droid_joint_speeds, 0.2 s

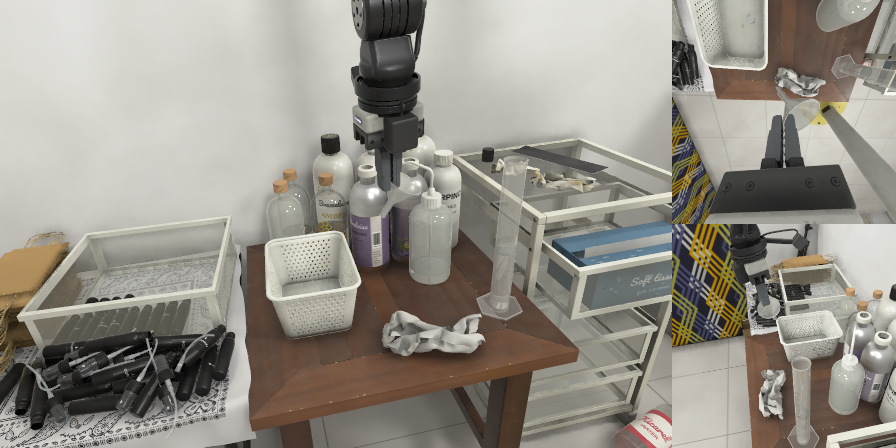R joints -11 71 112 54 -10 -7, 437 40 264, 7 -12 -99, -58 -82 6, 2. Camera 201 476 460, 53 -72 -46, -83 -56 -8

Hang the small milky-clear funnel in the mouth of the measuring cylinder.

[0.12, -0.15, 0.10, 1.54, 0.07, -1.67, 1.00]
